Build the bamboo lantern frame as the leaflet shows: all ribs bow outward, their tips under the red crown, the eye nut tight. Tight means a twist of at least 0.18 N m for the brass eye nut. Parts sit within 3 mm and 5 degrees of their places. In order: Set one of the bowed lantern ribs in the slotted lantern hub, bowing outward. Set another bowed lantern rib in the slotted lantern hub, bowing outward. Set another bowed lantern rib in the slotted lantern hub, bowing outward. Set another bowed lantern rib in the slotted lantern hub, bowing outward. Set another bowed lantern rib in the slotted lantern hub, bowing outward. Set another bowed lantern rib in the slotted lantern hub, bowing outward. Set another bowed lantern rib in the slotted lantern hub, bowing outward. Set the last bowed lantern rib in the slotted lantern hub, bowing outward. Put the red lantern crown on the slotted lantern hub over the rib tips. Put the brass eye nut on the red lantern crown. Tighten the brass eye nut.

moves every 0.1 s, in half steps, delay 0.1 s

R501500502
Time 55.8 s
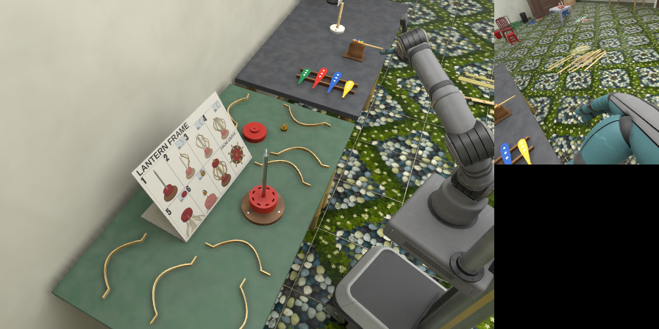C550 R622669505468562572593534512080t513490603i520589604m505590605e629652393

hold
Ri501500500
Rm501500500
Ri502500500m502500500
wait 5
R499494502
R499480502e500482500
R499462502e500464500
R501448502e500450500
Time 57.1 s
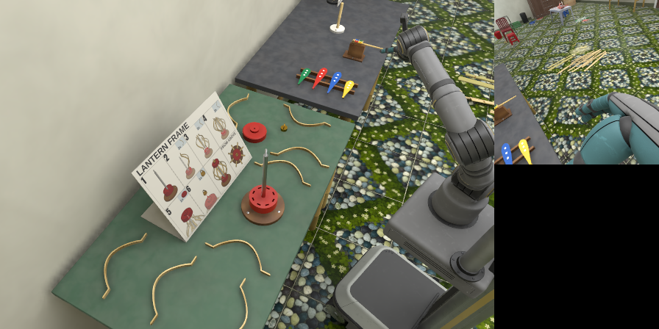C550 R621667505468562572593534512080t513490603i520589604m505590605e629651393

R501446502e502448501
R501450502e500450500
R499462502e499454498
hold
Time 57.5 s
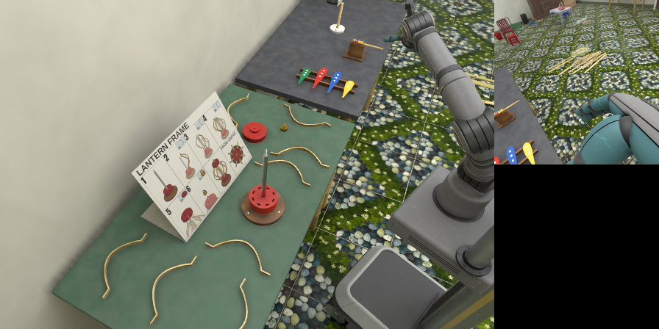C550 R622657505468562572593534512080t513490603i520589604m505590605e629642393

hold
hold
hold
hold
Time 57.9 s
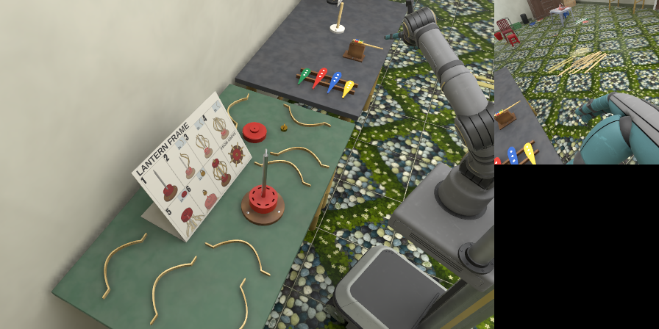C550 R621656505468562572593534512080t513490603i520589604m505590605e629638393

R500500500i500499500
R493508494497496497500t500506501i500491501m500494500
R483518487496490493500t500511501i500486501m500488500
R472538482495484488500t500512501i500486501m500488500
R465556476493480486500t500512500i500488500m500488500
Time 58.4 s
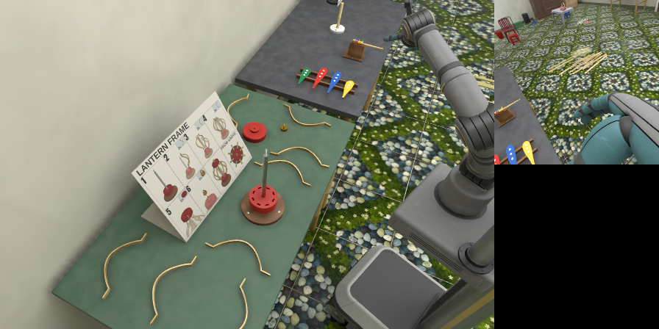C550 R621657504468563570593533513080t513493604i520583605m505587605e629638392

R458574472492474483500t500511500i500489500m500488500
R453584468491470481500t500512500i500490500m500488500
R451590468489466478500t500512500i500489500m500488500
R453592467489466478500t500511500i500488500m500488500
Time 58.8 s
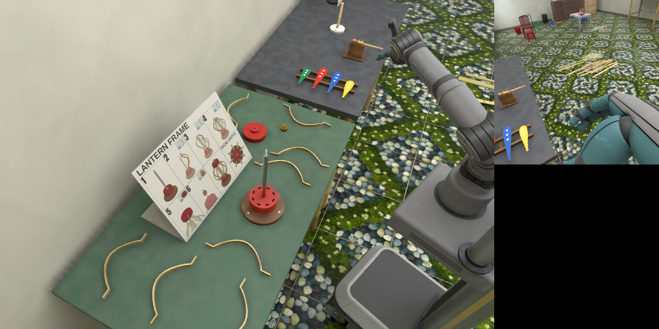C550 R612670498464570562593523527046t513509605i520566606m505569605e629640386

R455592469489466478500t500510500i500494500m500488500
R455590469489466478500t500510500i500494500m500495500
R453590468489464478500t500503500m500495500
R451590466489464478500t500504500
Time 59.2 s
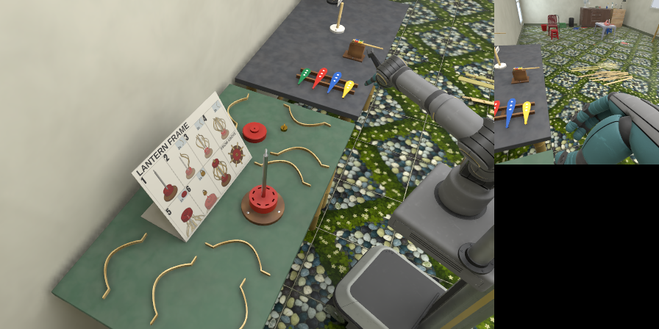C550 R603688492463579549588513546022t513521605i520556606m505556605e629642383

R451592466489466478500t500506498i500495498m500495498
R451594466489466478500t500502500i500499500m500499500
R451596466487466478500t500501500
R452596464487466480500
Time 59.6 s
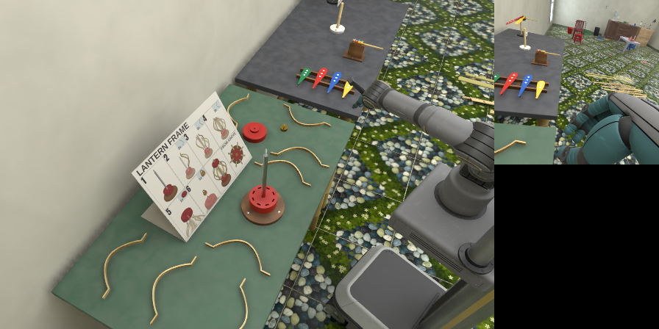C550 R595703485465586537578505562013t513526604i520552605m505552605e627644383

R452596464487466480500
R452598464489466478500
R453600467489468478500
R456600470487468478500
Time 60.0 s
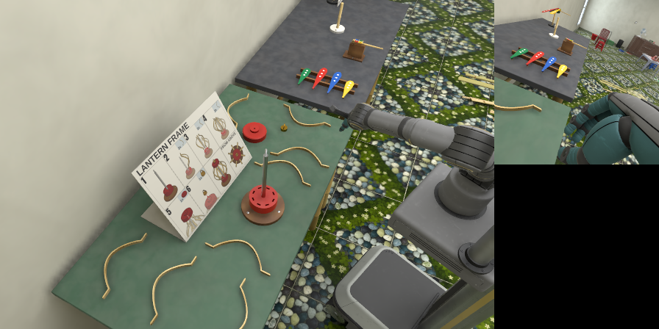C550 R585724477472594522561500579015t513526604i520553606m505553605e621648385

R464596474487470480500
R470588480489472480500
R478578484490474483500e470526527
R484568489490478485500e476522529
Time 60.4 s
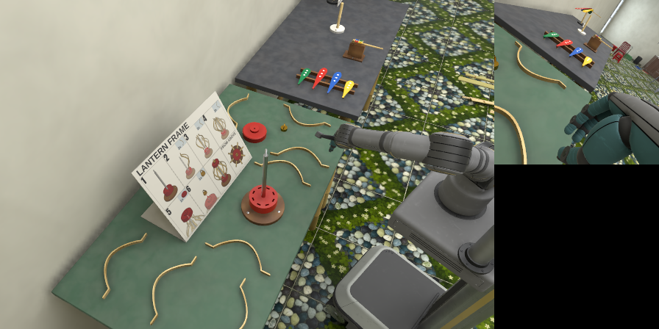C550 R578742471483598511545498589015t513526604i520553606m505553605e614655388

R491554495491482489500
R496542499492486492500
R498524501
hold
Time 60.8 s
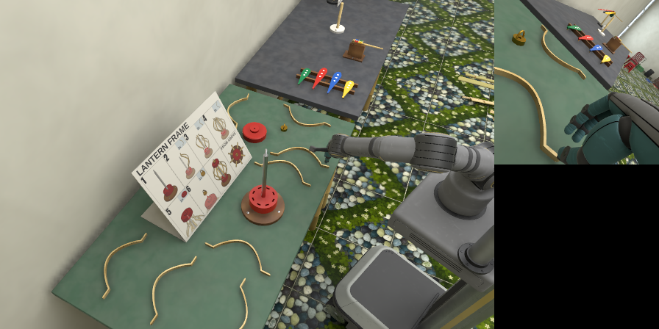C550 R576754469491600503533500594015t513526604i520553606m505553605e610659392

R501500502500500500500
R502498501
hold
R502502501
R504514501
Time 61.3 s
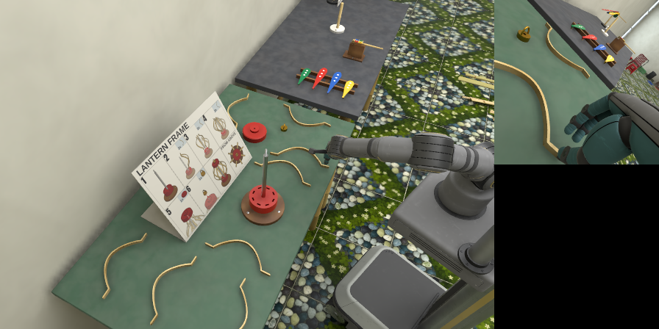C550 R576755469492600503532500595015t513526604i520553606m505553605e609659393

R504528501
R504536501
R504536501
R504530501
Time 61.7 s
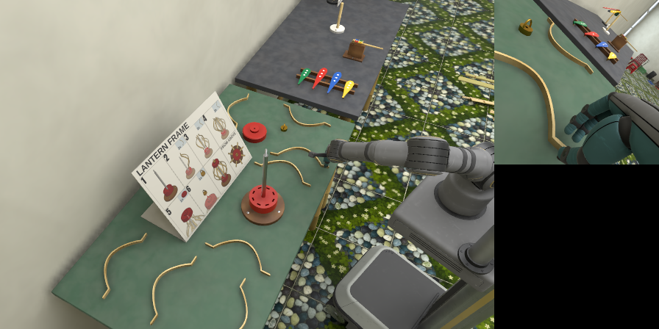C550 R576760469492600503532500595015t513526604i520553606m505553605e608662393

R502522501
R499512502
hold
R500504500
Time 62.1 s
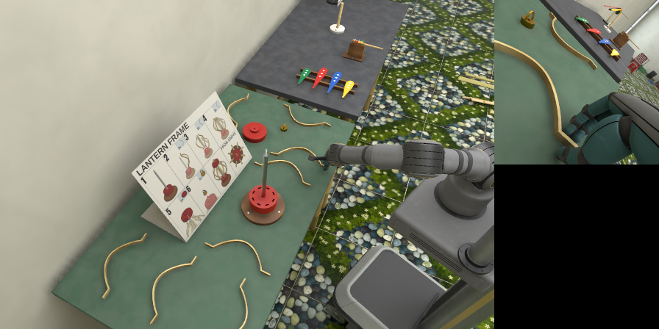C550 R577764469492600503532500595015t513526604i520553606m505553605e606665393

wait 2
Rt500505500i500494500m500496501
hold
Rt500505500i500493499m500496500
Rt500505500i500493499m500495500
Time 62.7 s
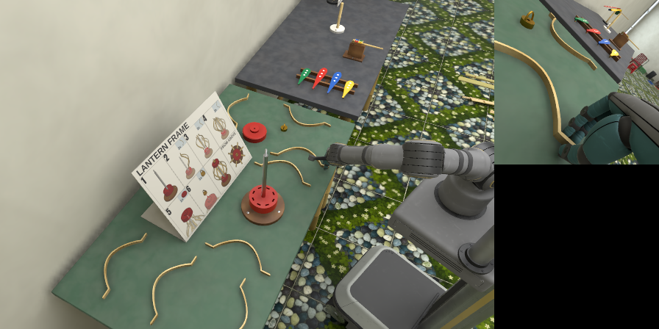C550 R577764470492600503532500595007t513529605i520548606m505550605e606665393

Rt500505500i500494500m500495500
Rt500502500i500498500
Rt500499499i499500499m500496500
Rt501508497i498495498m500498499
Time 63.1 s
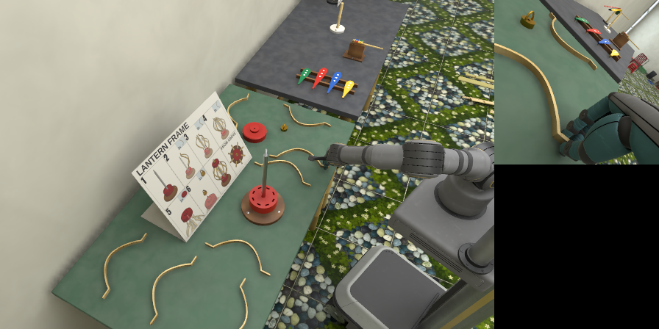C550 R577764470492600503532500595001t513531605i521545606m505546605e606665393

Rt502521492i497490496m499493496
Rt504531485i496485494m499489494
Rt504531483i496484492m499488493
hold
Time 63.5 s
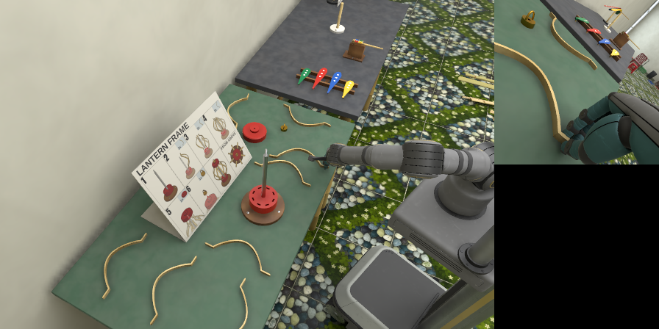C550 R577764469492600503532500595000t513533604i521543606m506545604e606665393

Ri494485493m498487493
hold
hold
hold
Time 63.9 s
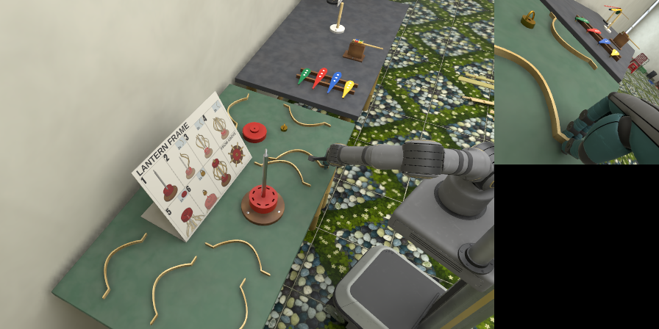C550 R576764469491600503532500595000t512534604i520543606m508545604e606665393

Rt506529484i496484492
Rt507529484
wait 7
R502494501
R502484501
R501472502
R501462502
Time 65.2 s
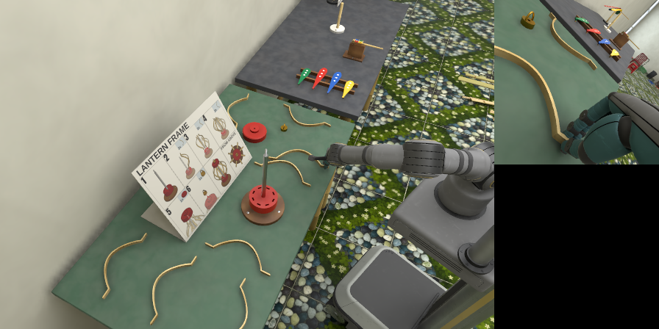C550 R576763469491600503532500595000t513534604i520543606m508545604e607664393

R499456502
R502456501501500498500
R499468502
hold
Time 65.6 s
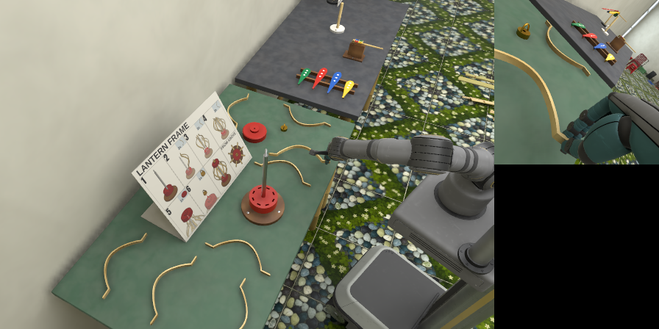C550 R576755469492600503532500595000t513534604i519543606m508545604e609660392

hold
R501500502
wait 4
R501498502
hold
hold
R501500502
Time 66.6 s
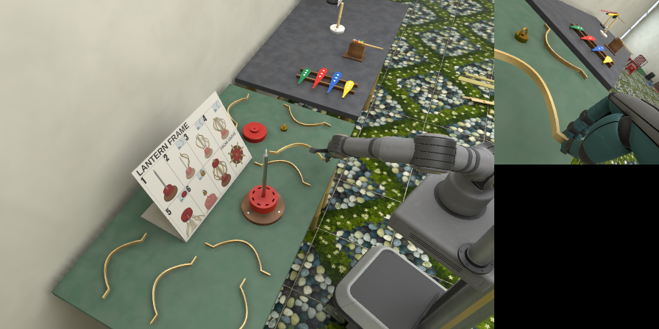C550 R577753469492600503532500595000t513534604i519543606m508545604e610659392

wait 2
R498480499496496491500
R497458497491494479500e509474519
R496438493489490470500
R495428486489488466500
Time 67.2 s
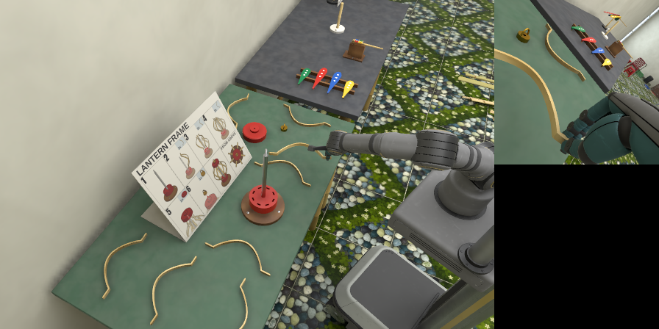C550 R576749469500600500530500596000t513534604i519543606m508545604e611657393

R494420478492484462500
R491416471493482463500
R491416464495480464500
R491416458497478466500e521478491
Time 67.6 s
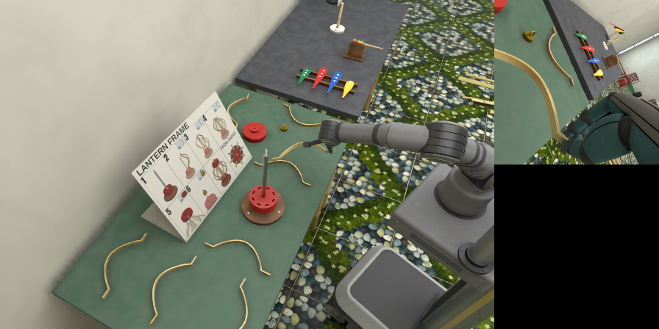C550 R576734464523597496519499598000t513534604i519543606m508545604e614652394

R490416454501476467500e522480487
R491418450503476468500e521482483
R491422448505474468500e521488477
R492426446506474469500e521490475
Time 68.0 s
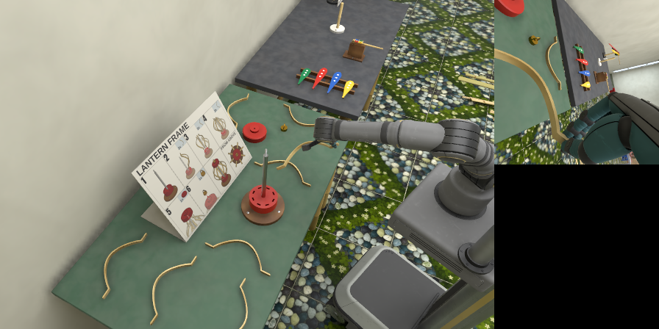C550 R574718455544590502504496600000t513534604i519543606m508545604e618648391

R490430445508472471500e521492475
R490432445510472472500e519492474
R490438445512472472500e520496472
R490442445514472473500e518498472
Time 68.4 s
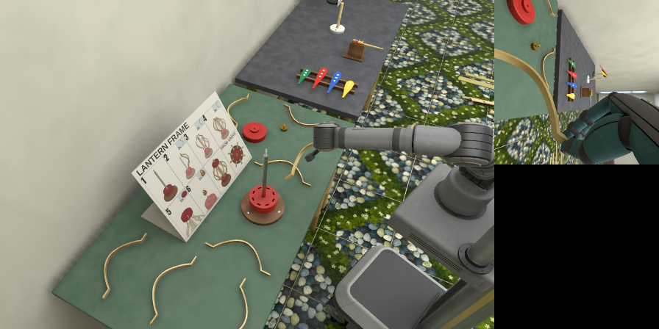C550 R573705445558580516484492598000t513534604i519543606m508545604e622646386

R489448443516472473500e518500472
R488452445515472475500
R486458444517472476500
R486464446517472476500
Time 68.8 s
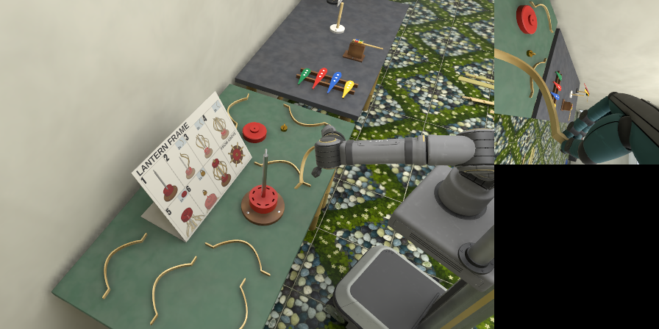C550 R571696436565569532467487594000t513534604i519543606m508545604e626645381

R485468448516474478500
R487474455515476481500e512518464
R488482461512480485500e509520465
R490488468511484489500e507516475
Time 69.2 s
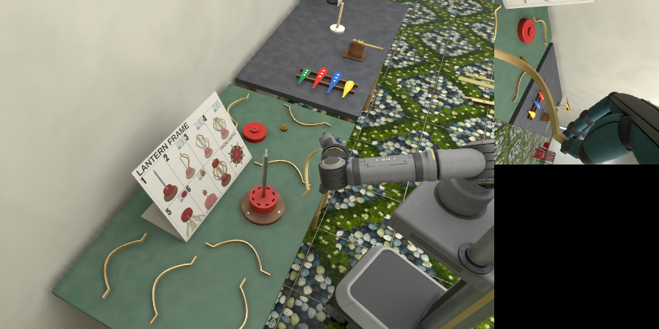C550 R568689426566554552448483584000t513534604i519543606m508545604e628647375

R495492482506492491500e501508488
R497496495
hold
R499500504500500500500
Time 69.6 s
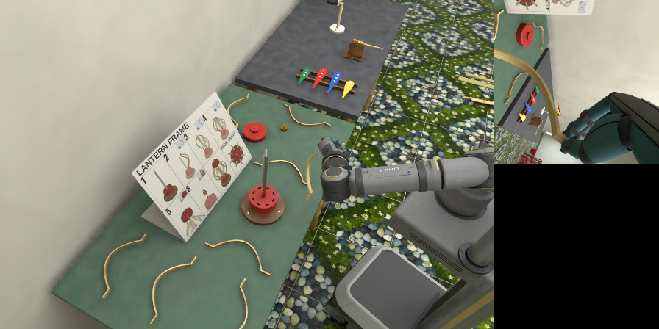C550 R567687423566548558443482580000t513534604i519543606m508545604e629649372

R501500502
hold
B501500500
B507502500
B519504500
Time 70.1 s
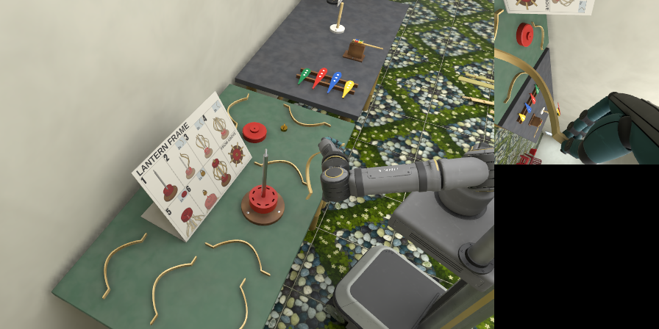C550 R567687423566548558443482580000t513534604i519543606m508545604e629649372

B533507500
B546509500
B555512500
B560513500
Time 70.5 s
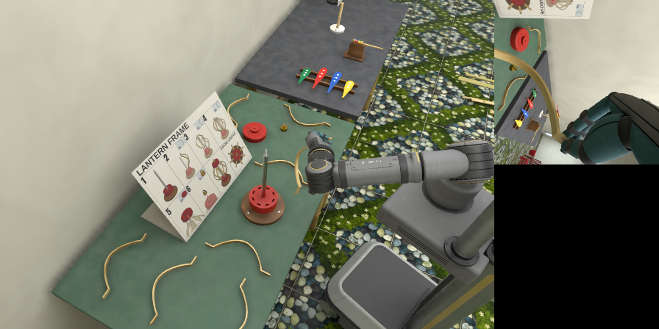C550 R557687430566548558443482580000t513534604i519543606m508545604e618650380

B561513500
B559512500
B553511500
B545509500
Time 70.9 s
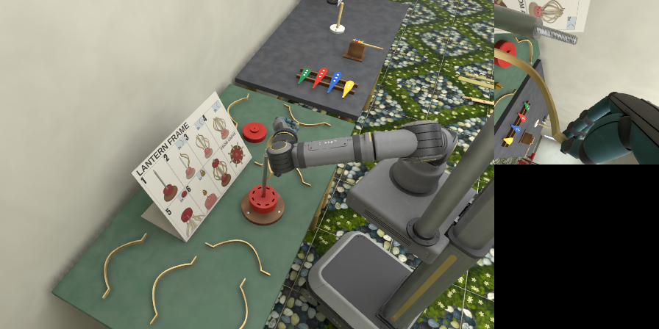C550 R535687445566548558443482580000t513534604i519543606m508545604e597649394

B533507500
B519504500
hold
hold
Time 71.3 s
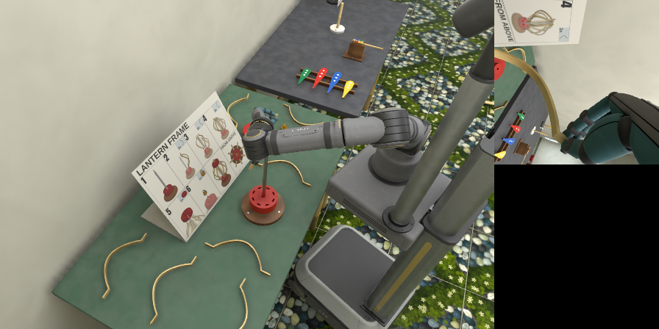C550 R522688454566548557443483580000t513534604i519543606m508545604e585649403

hold
hold
hold
hold
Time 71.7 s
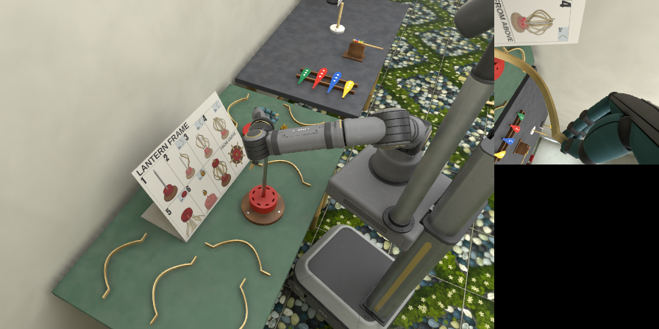C550 R523687453566548558443482580000t513534604i519543606m508545604e585649403

hold
R493496486506492493500
R486492469511484489500
R480490453517476484500
R477492448517474482500
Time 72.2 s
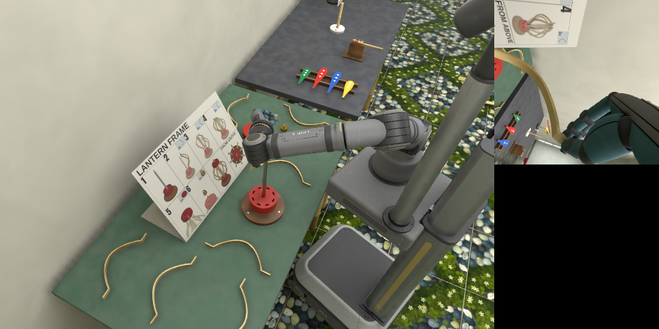C550 R521687451565544562439482577000t513534604i519543606m508545604e585651401

R473496445518474480500
R470500444518474480500e501538467
R466506443518474480500
R464510443517474482500
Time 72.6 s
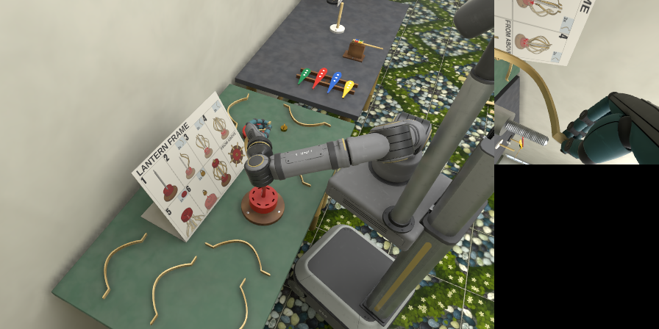C550 R516685441558529576425482563000t513534604i519543606m508545604e586655396

R466516449515474483500
R470520459511476484500
R479524470505480489500
R487524480500484492500
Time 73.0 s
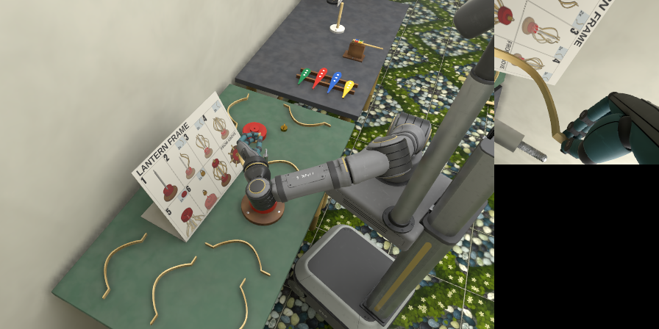C550 R509687431547514587414486549000t513534604i519543606m508545604e586662391

R494516492497490495500
R498508499
hold
hold
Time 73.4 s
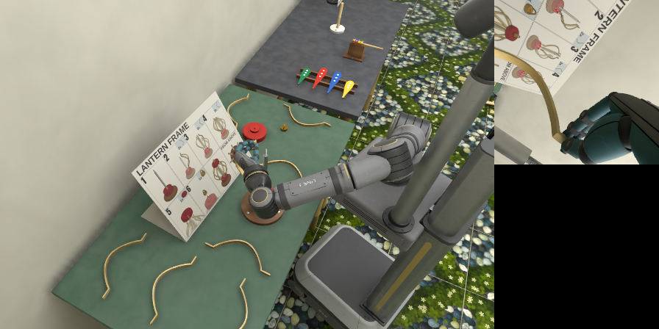C550 R507691428541513590410489542000t513534604i519543606m508545604e586663390

hold
hold
hold
R499498504
R498496506
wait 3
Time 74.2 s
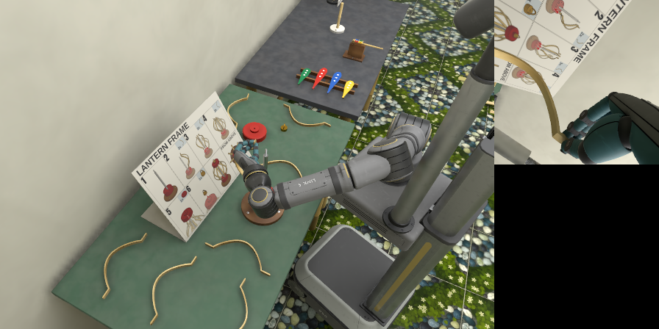C550 R507691428541513590410489542000t513534604i519543606m508545604e586663391

R502508507
R503518511
R503524511
R502524507
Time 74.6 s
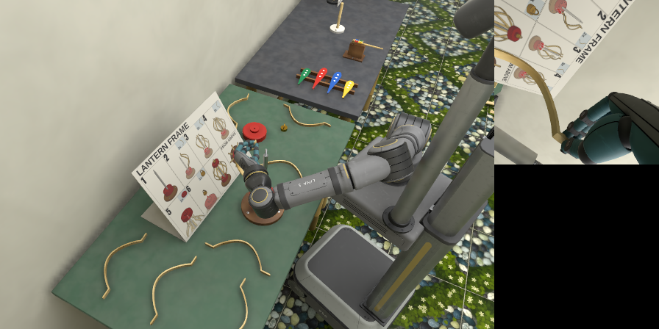C550 R507693429541513590410490542000t513534604i519543606m508545604e586663390

R501522502
R500520500
R498520499502498501500
R499522498502498499500
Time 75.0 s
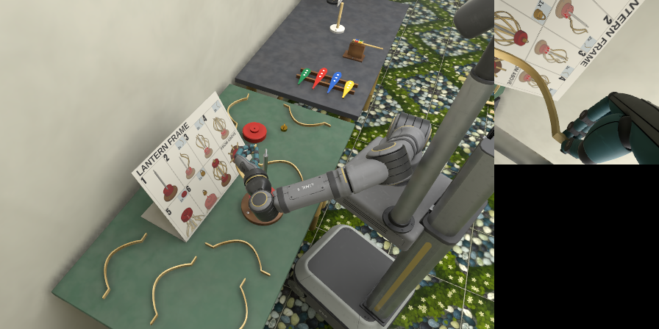C550 R508697429541513590410489542000t513534604i519543606m508545604e586665390

R501526498502498499500
R501526498
R500520500
R499512502
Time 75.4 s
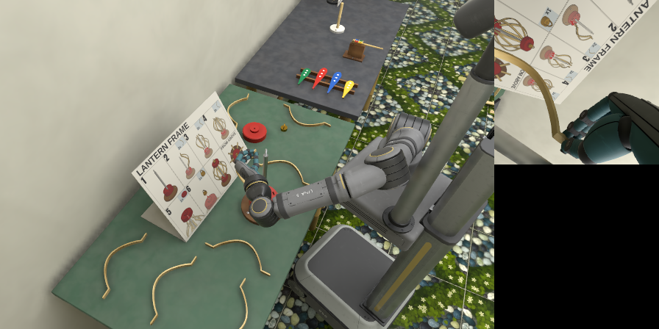C550 R507702428540511591409489541000t513534604i519543606m508545604e586668388

hold
hold
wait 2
Re492492508
Re490484514
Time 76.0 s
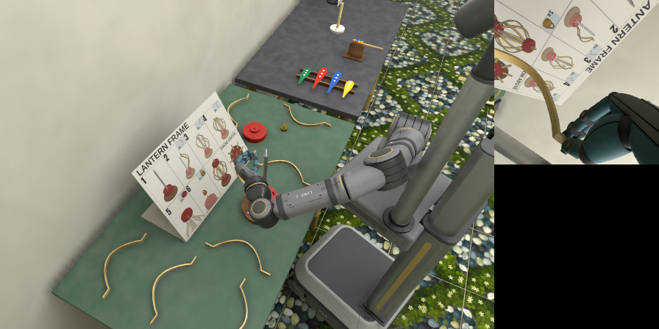C550 R507702428540511591409489541000t513534604i519543606m508545604e585669388

R499502502500500500500t503516494i498492497m498493497
Rt501500500i500499500m500499500e494492509
Rt500499500i500501500m500501500
R501500502t501499500i500502500m500502500
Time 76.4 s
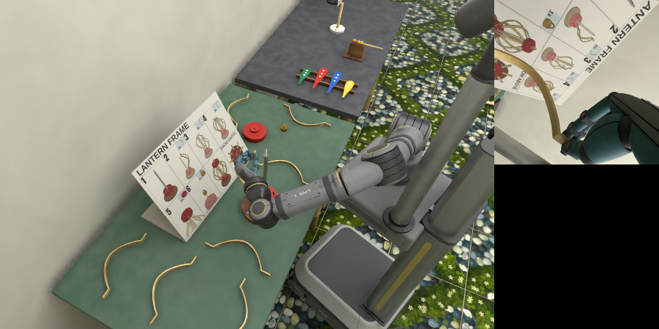C550 R507703428540511591409489541000t512532605i520544606m508545605e584667390

R501498504t500499499i500503500m500502499
Rt501498499i500504500m500503499
Rt500493500i500509500m500506500
Rt500494500i500507499m499506500
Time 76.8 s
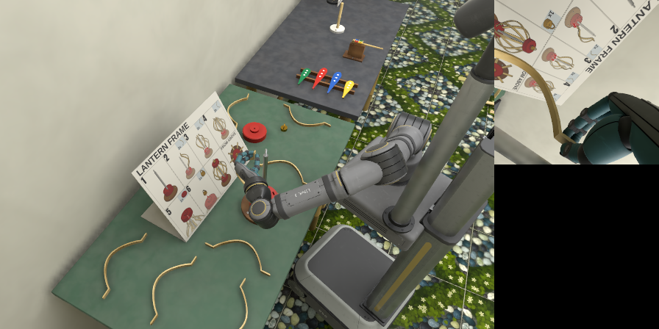C550 R507703428540511591409489541005t513530604i519548606m508548604e584667391

Rt500496501m498504501
Ri500501500
hold
R501498502
R501496502
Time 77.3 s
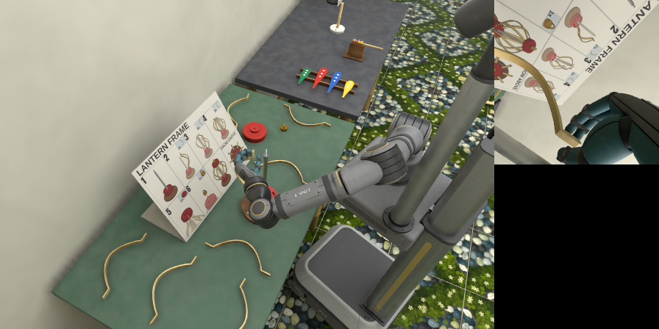C550 R507703428540511591409489541016t512525605i519553606m506554605e584667391

hold
R499492502
R499486502
R499476504
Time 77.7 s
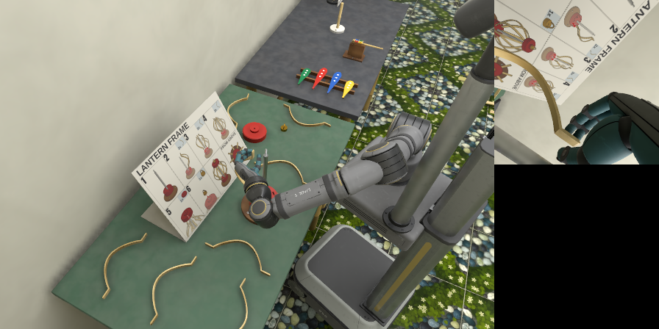C550 R507702428540511591409489541016t512525605i519553606m506554605e584666391

R501470504
R500466506492496500500
R500464508478492498500
R497464518466488497500
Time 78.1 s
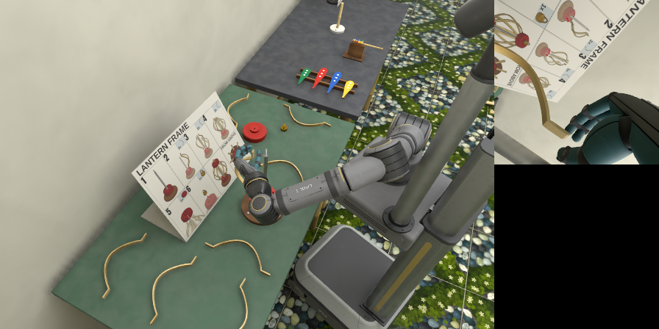C550 R507697429539512591409490540016t512525605i519553606m506554605e585663391

R494466529461486498500
R493470542459484497500
R494476552461482498500
R495480563461480498500
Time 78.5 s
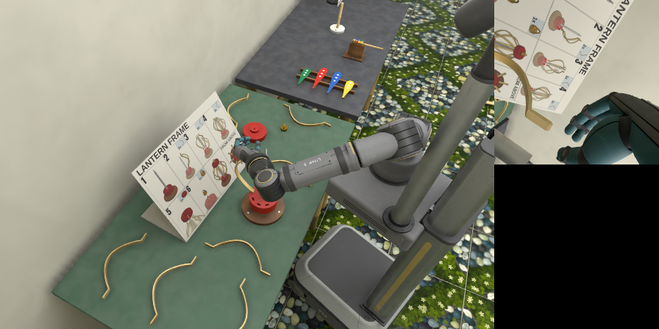C550 R506692433532532589406500534016t512525605i519553606m506553605e590650397

R498486570461478498500e535436561
R504492578464476496500e539440564
R510498584464476496500
R519504590466474497500
